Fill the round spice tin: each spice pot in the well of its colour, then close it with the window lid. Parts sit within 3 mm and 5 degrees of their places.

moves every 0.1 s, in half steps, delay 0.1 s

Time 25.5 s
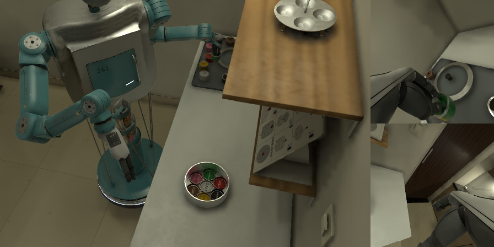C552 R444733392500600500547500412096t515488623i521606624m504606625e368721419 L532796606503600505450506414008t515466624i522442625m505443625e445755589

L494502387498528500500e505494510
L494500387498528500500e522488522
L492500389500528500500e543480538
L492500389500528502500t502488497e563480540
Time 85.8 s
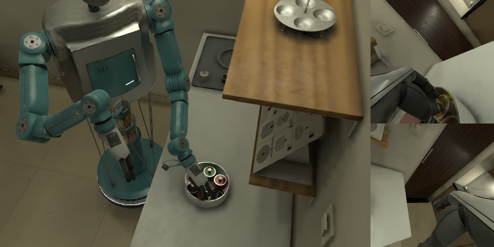C552 R444733392500600500547500412096t515488623i521606624m504606625e368720419 L509817407523594474438534571011t515467624i521441625m504441626e483757507

Lt500504500i499497500m500497500
Lt500502500i499497500m500497500
L500500500
Li500499500m500499500
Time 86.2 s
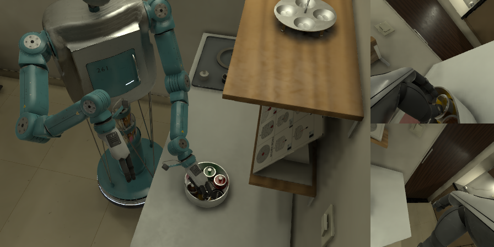C552 R444733392500600500547500412096t515488623i521606624m504606625e368720419 L509817408523594475438534571017t515470624i520438625m504438626e483757507

L500498500
L500480500i500501500
L502458504i500499500m500498500
L508440527500494500500i501499500m500499500e527514538
L513436555500488500500
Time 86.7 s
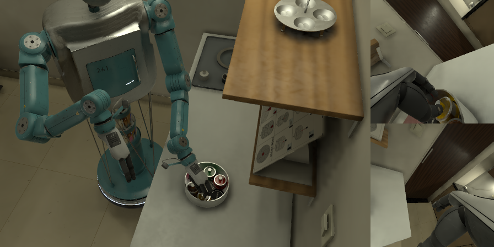C552 R444733392500600500547500412096t515488623i521606624m504606625e368720419 L509813408522594474438534571017t515470624i520438625m504437626e485758509

L519454584500482500500
L525478601500478500500
L527494611500474500500
L528500613500470500500
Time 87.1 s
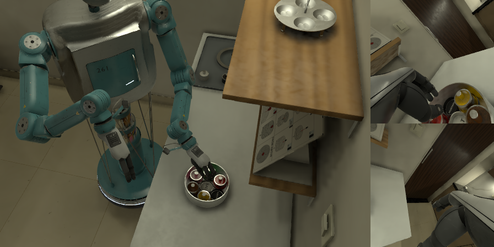C552 R444733392500600500547500412096t515488623i521606624m504606625e368721419 L511803421524594476432534565019t515470624i521436625m504436626e489763524

L526500613500468498500e497516578
L528502613502466498500e496510574
L528502613502464500500e492508570
L529502611500462500500e486506565
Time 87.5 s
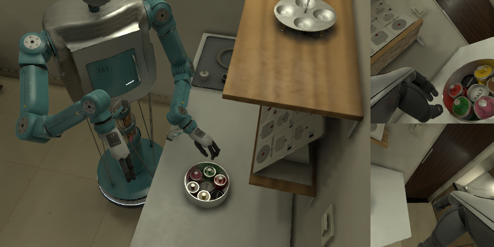C552 R444733392500600500547500412096t515488623i521606624m504606625e368720419 L517802448530594483418534547019t515470624i521436625m504436626e488767541

L529502611500460498500e485504563
L527502611502458498500e483500559
L527502611502458500500
L527502609500460500500
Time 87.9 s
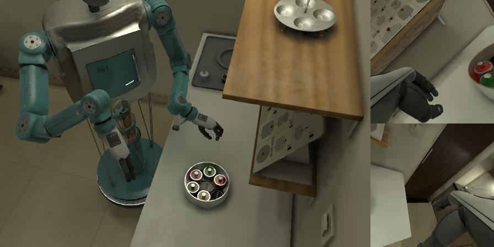C552 R444733392500600500547500412096t515488623i521606624m504606625e368721419 L522803471533594491409534522019t515470624i521436625m504436626e485768555

L527502609502460498500
L527500609502458498500
L527500607502458498500e486490547
L527502607500460500500e490488545
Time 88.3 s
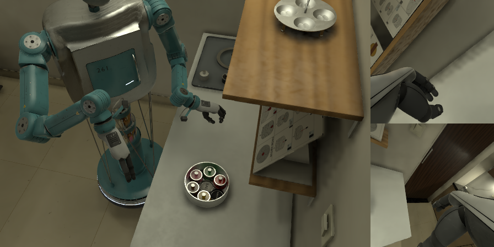C552 R444733392500600500547500412096t515488623i521606624m504606625e368720419 L527802495534594501406534495019t515470624i521436625m504436626e481767566

L527502607500460500500e488488545
L529500609502460500500
L529500611502460500500
L527500611502462500500
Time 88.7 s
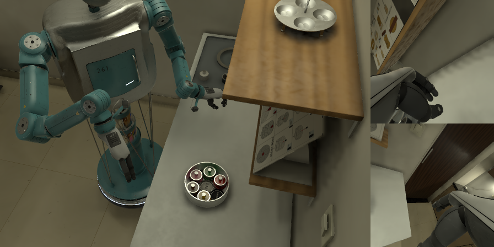C552 R444733392500600500547500412096t515488623i521606624m504606625e368721419 L532803515532594510410534472019t515470624i521436625m504436626e478764576

L527500611502464498500e486480543
L527500611500464498500e488478541
L529500611500466500500e486476541
L529500611502468500500e485476537
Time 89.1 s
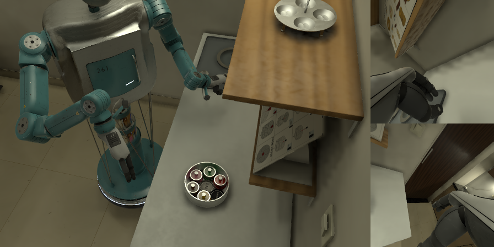C552 R444733392500600500547500412096t515488623i521606624m504606625e368721419 L537803539529594519421534449019t515470624i521436625m504436626e474759586

L529500611502472500500e487476537
L527502609500474500500e487476537
L525508607500476498500e487476533
L523514600502480498500
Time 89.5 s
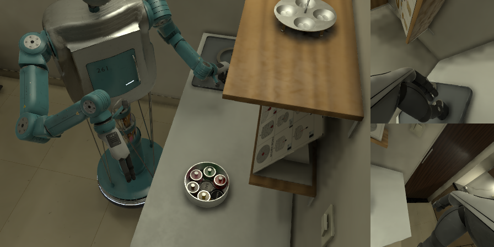C552 R444733392500600500547500412096t515488623i521606624m504606625e368721419 L543803566523594525436534431019t515470624i521436625m504436626e471754594

L518522574502488500500
L512528545
L506520521500498500500
hold
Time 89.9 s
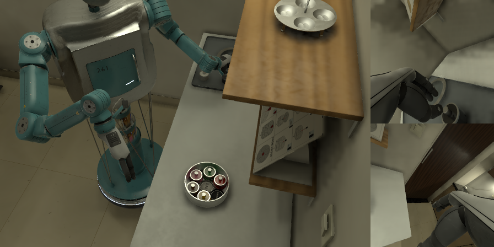C552 R444733392500600500547500412096t515488623i521606624m504606625e368721419 L546807582520594527443534425019t515470624i521436625m504436626e469751597

hold
hold
hold
L498520498
L498540498
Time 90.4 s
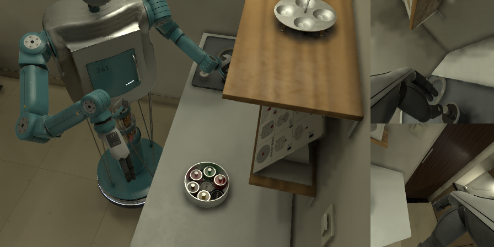C552 R444733392500600500547500412096t515488623i521606624m504606625e368721419 L547808583520594527444534425019t515470624i521436625m504436626e469751597

L498544498
L500532500e505506492
L500518500
L500506500
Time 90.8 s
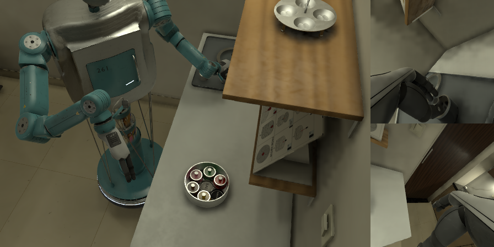C552 R444733392500600500547500412096t515488623i521606624m504606625e368721419 L546816582520594528444534425019t515470624i521436625m504436626e469754595

hold
hold
Lt500496501i500505500m501506500
hold
Li500505500m500506499
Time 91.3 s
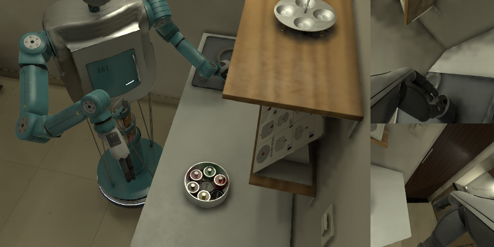C552 R444733392500600500547500412096t515488623i521606624m504606625e368720419 L546817582520594527444534425017t515469624i521437625m504437626e470754594

Lt500495500i500499500m500506500
Lt500496499i500503499m500502499
Lt501491497i499506498m500502499
Lt501488495i499509497m500503497
Lt501491497i499506498m500503498
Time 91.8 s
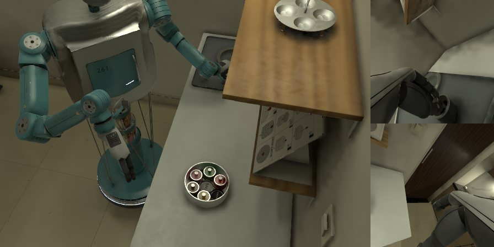C552 R444733392500600500547500412096t515488623i521606624m504606625e368721419 L546817582520594527444534425010t515466625i521441625m504442626e470754594

L500488500t500490497i500507498m500504498
L500468500
L501442494500504500500
L498420482500512500500e499472530
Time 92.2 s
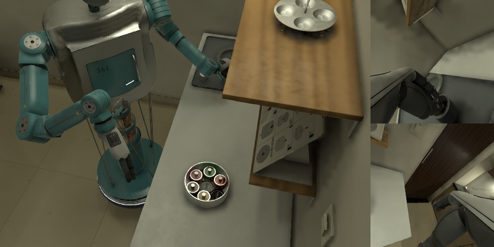C552 R444733392500600500547500412096t515488623i521606624m504606625e368721419 L546814582520594527444534425008t515465624i521442625m504442625e469753595

L492418455500520500500t501489497i499507498e506474527
L486436425500526500500t501487496e511490509
L482462402500532500500t502486495i499508497m501505498e519504494
L483482392500536500500i499509497e523512484
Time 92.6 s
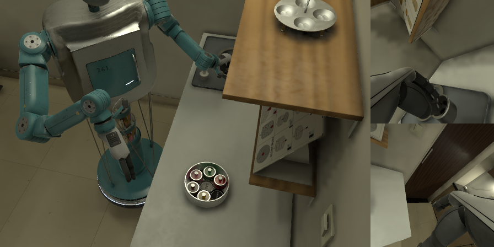C552 R444733392500600500547500412096t515488623i521606624m504606625e368720419 L544797570524594523432534435008t515465624i521442625m504442625e470749600

L481494392500538500500t501487496e526514480
L483498394500538500500e526514478
L483500400500538500500e526514478
L484500404500540500500e526510480
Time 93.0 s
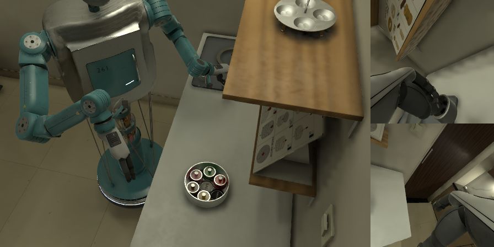C552 R444733392500600500547500412096t515488623i521606624m504606625e368720419 L541796548530594517417535456008t515465624i521442625m504443625e475751596

L484502408498540500500e528508482
L486500410498540500500
L486500412500540500500
L487500415500540502500
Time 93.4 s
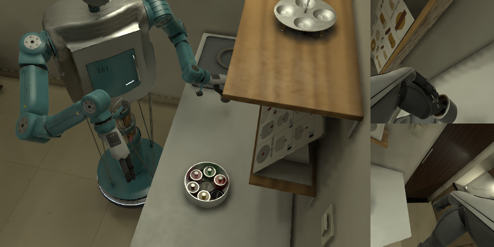C552 R444733392500600500547500412096t515488623i521606624m504606625e368721419 L539796530534594508409535478008t515465624i521442625m504443625e481754592

L487500417498540502500
L487498419498540500500e534500479
L485500418500538500500e536500477
L487500419500538500500e536500475
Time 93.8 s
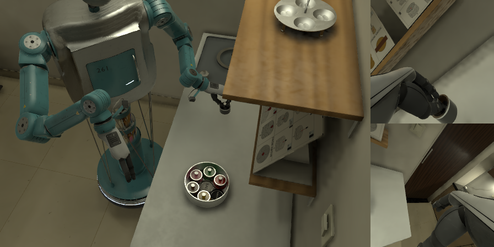C552 R444733392500600500547500412096t515488623i521606624m504606625e368720419 L537796512535594498406535505008t515465624i521442625m504443625e487755587

L487500419498540502500t501486495m500504499
L487498419498540502500
L487498419500540500500
L489500419500540500500
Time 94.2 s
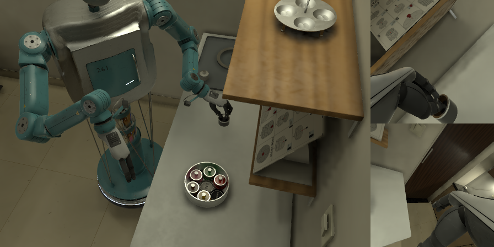C552 R444733392500600500547500412096t515488623i521606624m504606625e368720419 L534796492532594488413534534008t515465624i521442625m504443626e495755581

L489500417498540500500
L487498415498540502500e540496459
L487498413500540502500e542494453
L487498413500540500500e539494447
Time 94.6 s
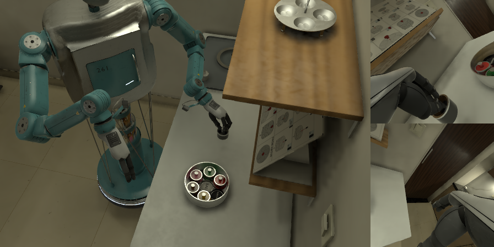C552 R444733392500600500547500412096t515488623i521606624m504606625e368720419 L531796474527594479426534558008t515465624i521442625m504443626e502755573

L486498408498538500500e535494443
L486500404498538502500e534494437
L487500400500540502500
L485498394500540500500
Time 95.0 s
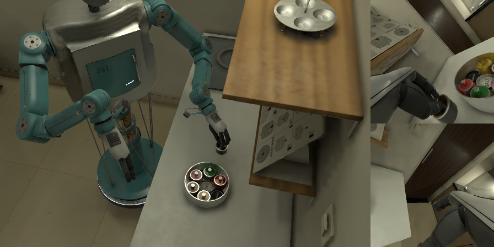C552 R444733392500600500547500412096t515488623i521606624m504606625e368721419 L529796456521594473443534574008t515465624i521442625m504443626e510754561

L483498390498538500500
L482500388500536502500
L484502388500534502500
L483504390498530502500
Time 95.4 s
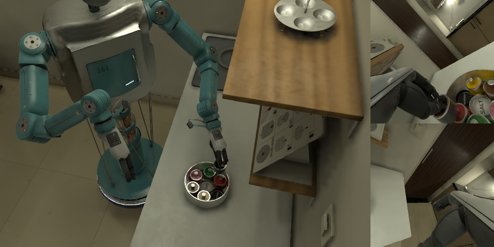C552 R444733392500600500547500412096t515488623i521606624m504606625e368721419 L526797433513594469465534587008t515465624i521442625m504443626e515752542

L486510406498522500500
L490518435
L493518463500504500500
L495510486
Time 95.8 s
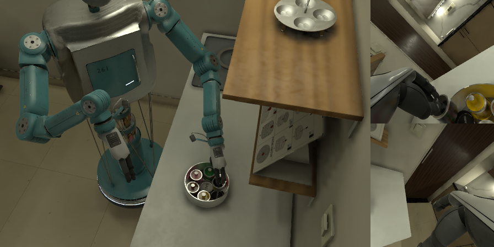C552 R444733392500600500547500412096t515488623i521606624m504606625e368721419 L523799413508594467480534592008t515465624i521442625m504443626e515748524

hold
hold
hold
L498520500
L498542500
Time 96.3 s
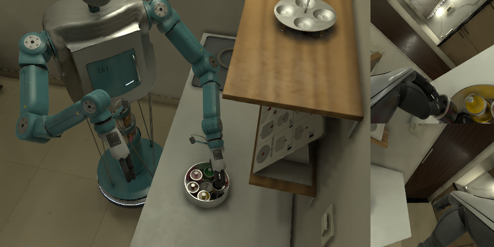C552 R444733392500600500547500412096t515488623i521606624m504606625e368721419 L523800412508594467480534592008t515465624i521442625m504443626e514748521

L500562502
L500566502
L500558502
L500540500
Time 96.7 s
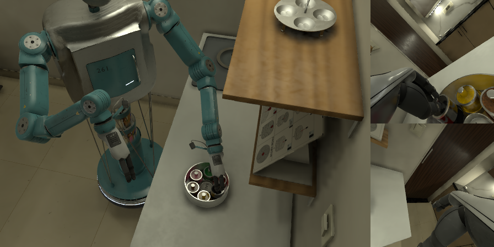C552 R444733392500600500547500412096t515488623i521606624m504606625e368721419 L523811412508594467480534592008t515465624i521442625m504443626e509750518

L500520500
L500508500
hold
hold
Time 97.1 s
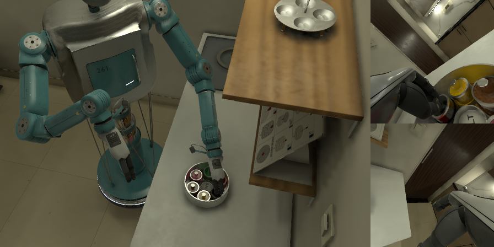C552 R444733392500600500547500412096t515488623i521606624m504606625e368721419 L523817412508594466480535592008t515465624i521442625m504442626e507751516

Lt500490497i500507497m500504498
Lt500497499i500502499m500501499
Lt500501500i500499500m500499500
Lt500501500m500499500
Lt500502500i500498500m500498500
Lt500503500i500498500m500498500
Lt500505500i500496500m500496500
Lm500496500
Lt500505500m500498500
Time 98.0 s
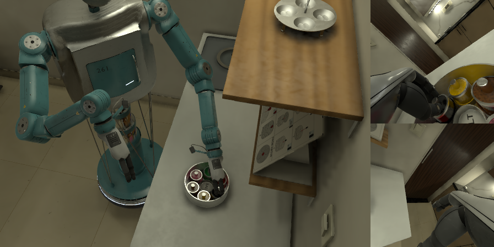C552 R444733392500600500547500412096t515488623i521606624m504606625e368721419 L523817412508594467480534592014t514468624i521438626m504439626e506751516

Lt501504500
L500498500
L500480500t501503501
L500460504500498502500
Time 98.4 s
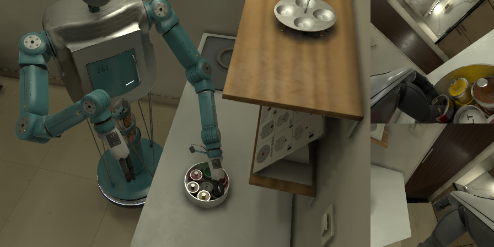C552 R444733392500600500547500412096t515488623i521606624m504606625e368721419 L523817412508594467480534592020t515471624i521436626m504437626e507751516

L500442524500492502500t500499501m500499500
L500436552500484502500t500498500e522514576
L499452582500476504500e510524595
L499474600499470506500
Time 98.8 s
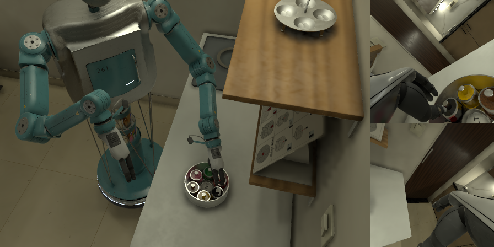C552 R444733392500600500547500412096t515488623i521606624m504606625e368721419 L523805420509594467472534590021t515471625i521436626m504436626e510752526

L499492608501464506500t500499500
L499498606501462506500
L497500602502462504500
L498502596502462504500
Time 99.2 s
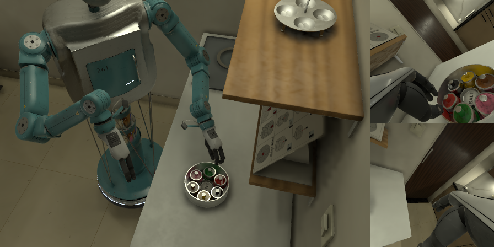C552 R444733392500600500547500412096t515488623i521606624m504606625e368721419 L522802442513595470449532580020t515470624i521436626m504436626e506759547

L496502590501460506500
L497502586501460506500e457512558
L497502584501462506500
L497504582501462506500
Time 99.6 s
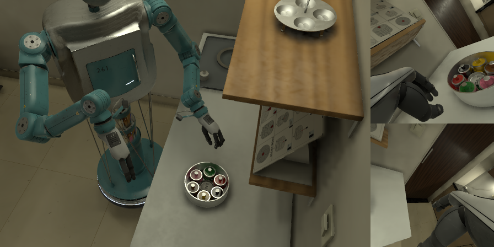C552 R444733392500600500547500412096t515488623i521606624m504606625e368720419 L521802461517595475427529562019t515470624i521436626m504436626e496762561

L497504580501462506500
L495502576501460506500
L496502574501460506500
L498502574501462506500e457500532
